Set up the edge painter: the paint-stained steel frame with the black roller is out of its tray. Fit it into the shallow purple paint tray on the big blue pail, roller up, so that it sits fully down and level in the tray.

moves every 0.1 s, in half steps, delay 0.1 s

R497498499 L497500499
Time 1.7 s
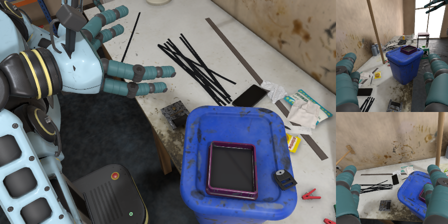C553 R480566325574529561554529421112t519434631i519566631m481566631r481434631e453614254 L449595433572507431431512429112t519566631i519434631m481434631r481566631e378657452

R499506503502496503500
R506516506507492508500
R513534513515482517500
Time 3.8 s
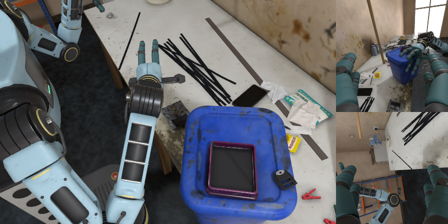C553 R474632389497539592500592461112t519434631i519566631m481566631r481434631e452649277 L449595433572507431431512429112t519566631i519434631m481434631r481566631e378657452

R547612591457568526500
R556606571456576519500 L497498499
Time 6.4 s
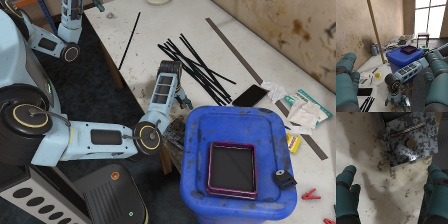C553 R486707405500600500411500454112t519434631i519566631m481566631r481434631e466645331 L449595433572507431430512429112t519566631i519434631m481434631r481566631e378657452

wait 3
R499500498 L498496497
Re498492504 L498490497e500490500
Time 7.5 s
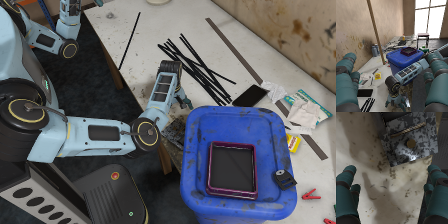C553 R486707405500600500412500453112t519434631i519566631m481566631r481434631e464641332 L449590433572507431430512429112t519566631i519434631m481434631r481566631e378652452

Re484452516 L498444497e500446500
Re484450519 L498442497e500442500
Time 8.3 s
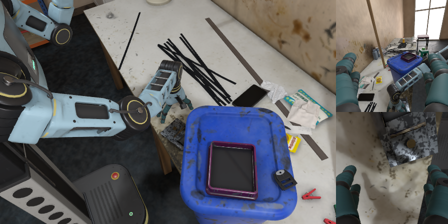C553 R486707405500600499412500453112t519434631i519566631m481566631r481434631e459626338 L449573433572507431430512429112t519566631i519434631m481434631r481566631e378635452

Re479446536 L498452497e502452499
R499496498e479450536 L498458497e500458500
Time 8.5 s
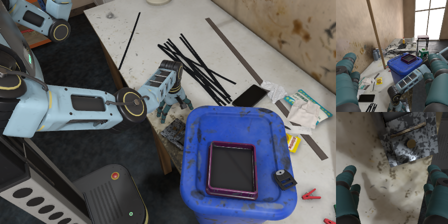C553 R486707405500600500411500453112t519434631i519566631m481566631r481434631e458622341 L449568434572507431430512429112t519566631i519434631m481434631r481566631e378631452

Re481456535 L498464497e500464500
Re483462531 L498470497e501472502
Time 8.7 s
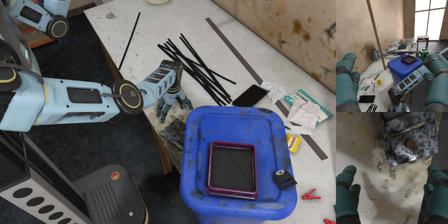C553 R486707405500600500411500453112t519434631i519566631m481566631r481434631e456618344 L449565433572507431430512429112t519566631i519434631m481434631r481566631e378627452

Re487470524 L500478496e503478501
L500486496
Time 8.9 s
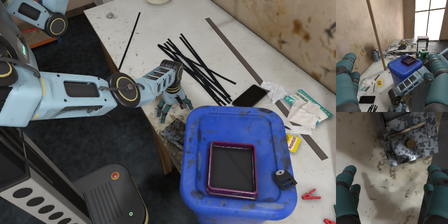C553 R486707405500600500411500454112t519434631i519566631m481566631r481434631e455615346 L449563434572507431430512429112t519566631i519434631m481434631r481566631e377625452

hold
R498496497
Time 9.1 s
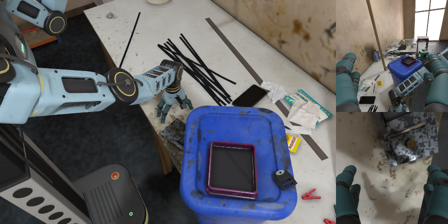C553 R486707405500600500411500453112t519434631i519566631m481566631r481434631e454613348 L449561433572507431430512429112t519566631i519434631m481434631r481566631e378624452

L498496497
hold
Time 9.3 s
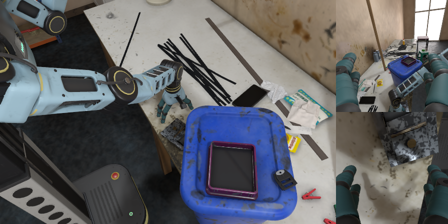C553 R486707405500600500411500453112t519434631i519566631m481566631r481434631e454612348 L449561433572507431430512429112t519566631i519434631m481434631r481566631e378624452

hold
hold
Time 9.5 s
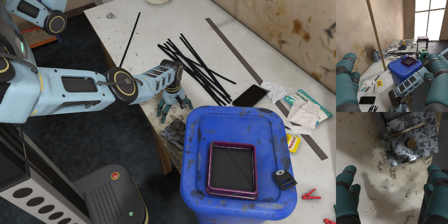C553 R486707405500600500411500454112t519434631i519566631m481566631r481434631e454613347 L449561433572507431430512429112t519566631i519434631m481434631r481566631e378624452

R501498483500494500500
R506496466500486500500
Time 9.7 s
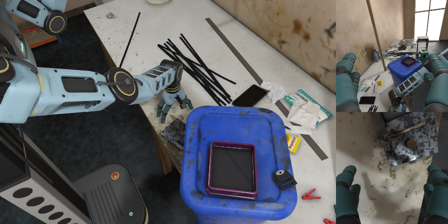C553 R486707405500600500411500453112t519434631i519566631m481566631r481434631e454613347 L449561433572507431430512429112t519566631i519434631m481434631r481566631e378624452

R512496442500478500500
R514496422501470502500
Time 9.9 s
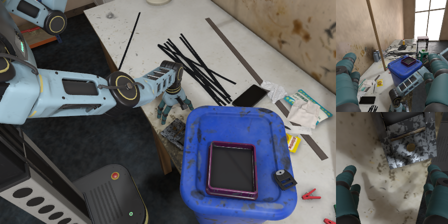C553 R487707403500600500413500450112t519434631i519566631m481566631r481434631e455614345 L449561434572507431430512429112t519566631i519434631m481434631r481566631e378624452

R517498408501464502500
R519500403501460502500
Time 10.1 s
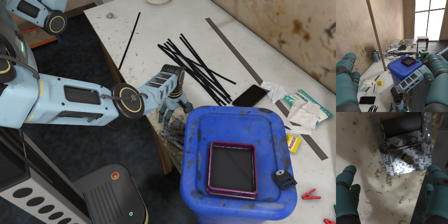C553 R488707397500600500418500443112t519434631i519566631m481566631r481434631e458616337 L449561434572507431430512429112t519566631i519434631m481434631r481566631e378624452

R516520414501466502500
R511540433500474500500
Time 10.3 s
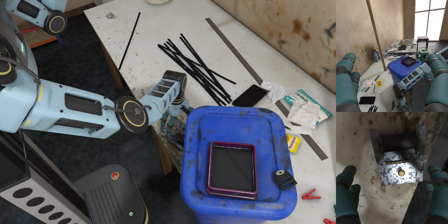C553 R490707390500600500424500435112t519434631i519566631m481566631r481434631e460618329 L449561433572507431430512429112t519566631i519434631m481434631r481566631e378624452

R506548459
R504546479500492500500
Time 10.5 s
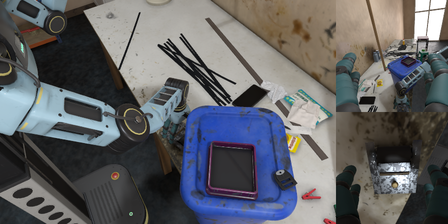C553 R490710385500600500429500430112t519434631i519566631m481566631r481434631e461618324 L449561433572507431430512429112t519566631i519434631m481434631r481566631e378624452

R499538491
R498530497
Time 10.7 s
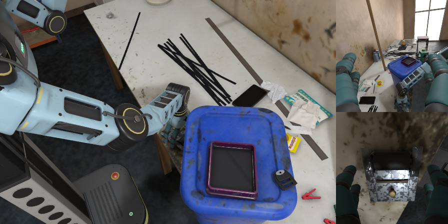C553 R491714383500600500430500428112t519434631i519566631m481566631r481434631e460619325 L449561433572507431430512429112t519566631i519434631m481434631r481566631e378623452

R498520497
R498510497
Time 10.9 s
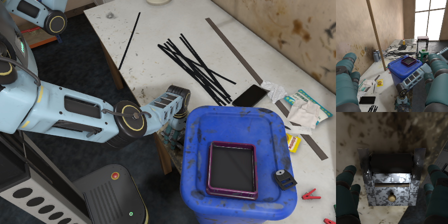C553 R491716383500600500430500428112t519434631i519566631m481566631r481434631e459619327 L449561433572507431430512429112t519566631i519434631m481434631r481566631e378623452

hold
hold
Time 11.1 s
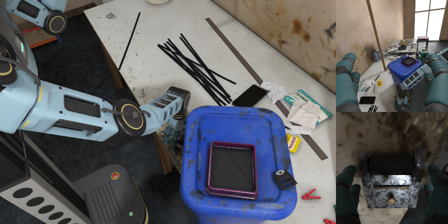C553 R491717383500600500430500428112t519434631i519566631m481566631r481434631e459619328 L449561433572507431430512429112t519566631i519434631m481434631r481566631e378623452

hold
Rt500506500i500494500m500494500r500506500
Rt500512500i500488500m500488500r500512500
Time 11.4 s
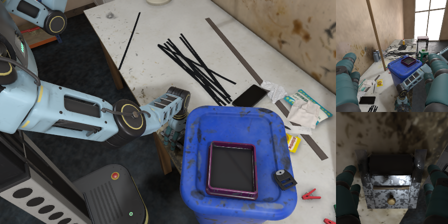C553 R491717383500600500430500428112t519434631i519566631m481566631r481434631e459619328 L449561433572507431430512429112t519566631i519434631m481434631r481566631e378623452

Rt500512500r500512500
Rt500503500i500494501m500494501r500506501
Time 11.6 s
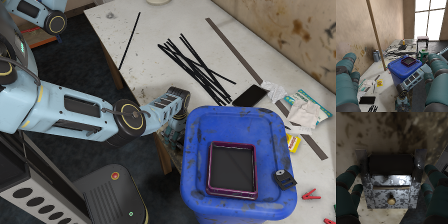C553 R491717383500600500430500428100t519442631i519558632m481558632r481441632e459619328 L449561433572507431430512429112t519566631i519434631m481434631r481566631e378623452

Rt500512502i500480503m500480503r500520503
Rt500525503i500459501m500460501r500539501
Rt500533501i500449496m500449496r500551496
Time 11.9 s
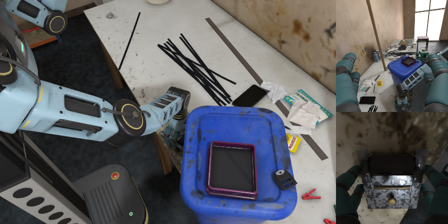C553 R491717383500600500430500428097t519444631i519556632m481556632r481444632e459619328 L449561433572507431430512429112t519566631i519434631m481434631r481566631e378623452

R499498498
hold
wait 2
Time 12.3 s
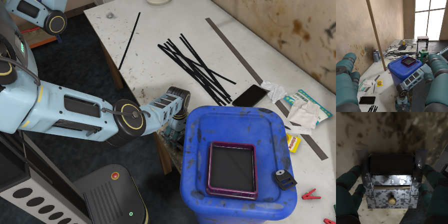C553 R491717383500600500430500428094t519445632i519555632m481555632r481445632e459619328 L449561433572507431430512429112t519566631i519434631m481434631r481566631e378623452

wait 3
R499496498
R497488499
R497474499
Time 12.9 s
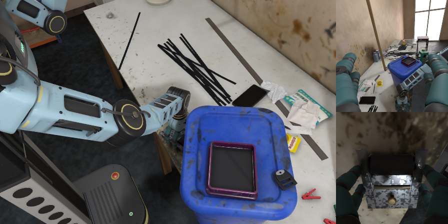C553 R491717383500600500430500428094t519445632i519555632m481555632r481445632e459619328 L449561433572507431430512429112t519566631i519434631m481434631r481566631e378623452

R496456500504500495500
R491440501510500489500
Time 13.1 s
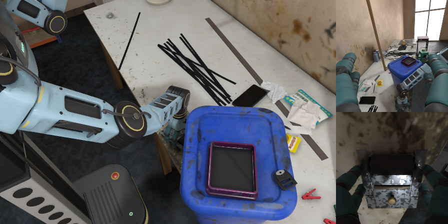C553 R491715383500600500430500428094t519445632i519555632m481555632r481445632e459619327 L449561433572507431430512429112t519566631i519434631m481434631r481566631e378623452

R481426500519500482500e510504403
R470410501527500475500
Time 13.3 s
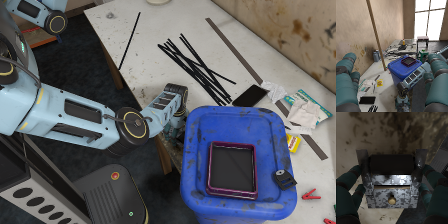C553 R490711383503600503430504428093t519445632i519555632m481555632r481445632e461619322 L449561434572507431430512429112t519566631i519434631m481434631r481566631e378623452

R460400503531500470500
R454398504533500469500
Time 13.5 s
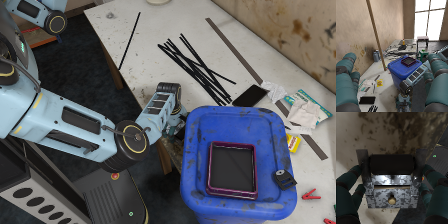C553 R488704384510599510431514429093t519445632i519555632m481555632r481445632e461620313 L449561433572507431430512429112t519566631i519434631m481434631r481566631e378623452

R452408505532500472500
R455420506529500474500
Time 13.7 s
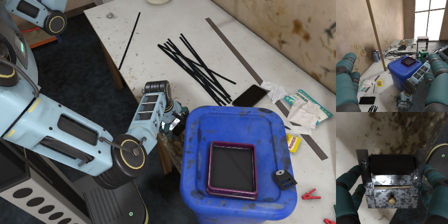C553 R485697384519596518433526431093t519445632i519555632m481555632r481445632e461620305 L449561433572507431430512429112t519566631i519434631m481434631r481566631e378623452

R464436505523500479500
R472452503517500485500
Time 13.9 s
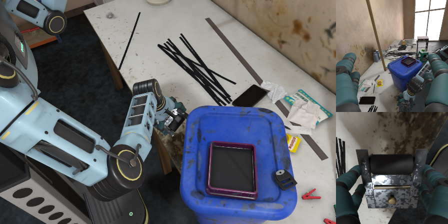C553 R482691385526593525435536433093t519445632i519555632m481555632r481445632e460619298 L449561433572507431430512429112t519566631i519434631m481434631r481566631e378623452

R482468501511500491500
hold
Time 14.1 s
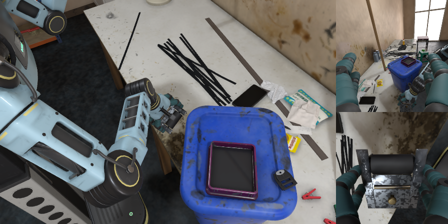C553 R480687385529591530437542435093t519445632i519555632m481555632r481445632e459619295 L449561433572507431430512429112t519566631i519434631m481434631r481566631e378623452

hold
hold
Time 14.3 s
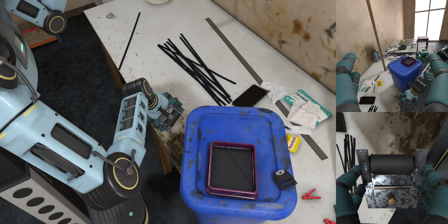C553 R479686385531590531437543435093t519445632i519555632m481555632r481445632e458619294 L449561433572507431430512429112t519566631i519434631m481434631r481566631e378623452

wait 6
R497482499500504500500
R498466497500508500500
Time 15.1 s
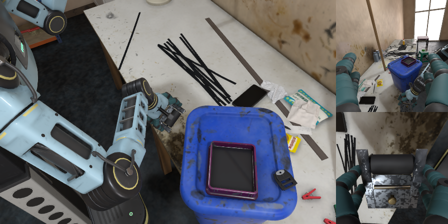C553 R479686385530590531437543435093t519445632i519555632m481555632r481445632e458619294 L449561433572507431430512429112t519566631i519434631m481434631r481566631e378623452

R500438496502512499500
R499416494502518499500
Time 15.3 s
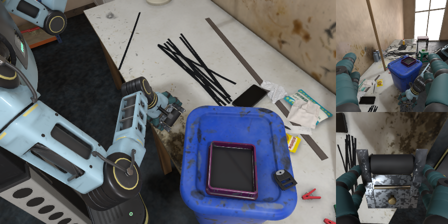C553 R479684385531590531436543436093t519445632i519555632m481555632r481445632e459619294 L449561433572507431430512429112t519566631i519434631m481434631r481566631e378623452

R501390495502522499500
R502372492499526498500
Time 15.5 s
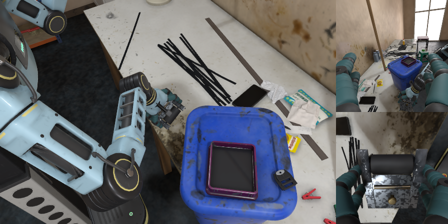C553 R479679385532590530434544439093t519445632i519555632m481555632r481445632e459618293 L449561433572507431430512429112t519566631i519434631m481434631r481566631e378623452

R504360491499528498500
R503356489499530498500e537474522
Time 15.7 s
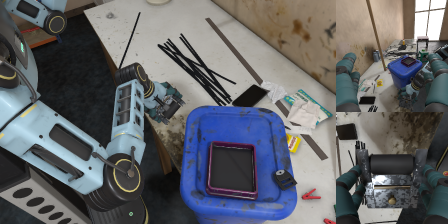C553 R480669385534590528430544444093t519445632i519555632m481555632r481445632e460617293 L449561433572507431430512429112t519566631i519434631m481434631r481566631e378623452

R505354485501532497500e556452523
R510356478501532497500e570430519
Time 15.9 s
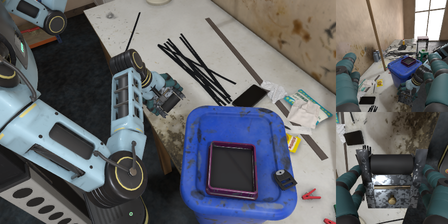C553 R480659384537590525426544449093t519445632i519555632m481555632r481445632e462616294 L449561433572507431430512429112t519566631i519434631m481434631r481566631e378623452

R519362461499532498500e575410504
R527372444500532500500e562408484
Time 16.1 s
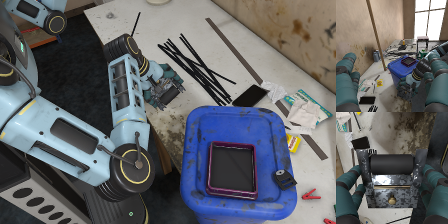C553 R481648383539589522422545456093t519445632i519555632m481555632r481445632e467611295 L449561433572507431430512429112t519566631i519434631m481434631r481566631e378623452

R539390421500532500500e541418455
R546410402500532500500e517430431
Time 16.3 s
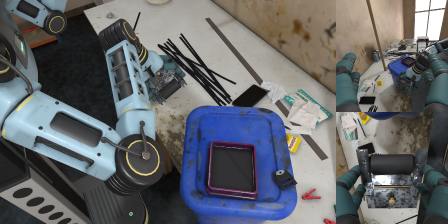C553 R483638379541589519419545463093t519445632i519555632m481555632r481445632e473604295 L449561433572507431430512429112t519566631i519434631m481434631r481566631e378623452

R554436388499530498500
R560458378499530498500
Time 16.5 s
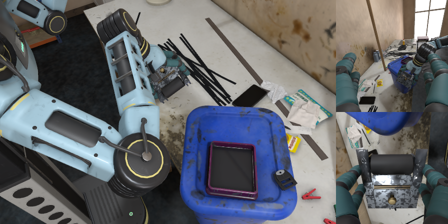C553 R486630373542589516416545470093t519445632i519555632m481555632r481445632e475599290 L449561433572507431430512429112t519566631i519434631m481434631r481566631e378623452

R564476373499530503500
R565486370498530508500
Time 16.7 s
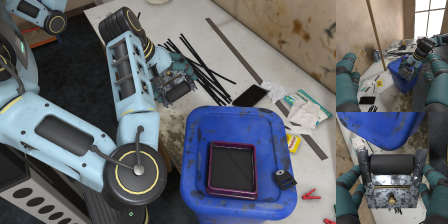C553 R491626364544589513414546476093t519445632i519555632m481555632r481445632e474594282 L449561433572507431430512429112t519566631i519434631m481434631r481566631e378623452

R567492371499530517500
R567494371498528524500
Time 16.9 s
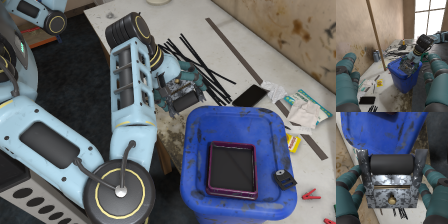C553 R496626354543590509412544483093t519445632i519555632m481555632r481445632e470589273 L449561433572507431430512429112t519566631i519434631m481434631r481566631e378623452

R568498373498528532500
R570502375499526538500
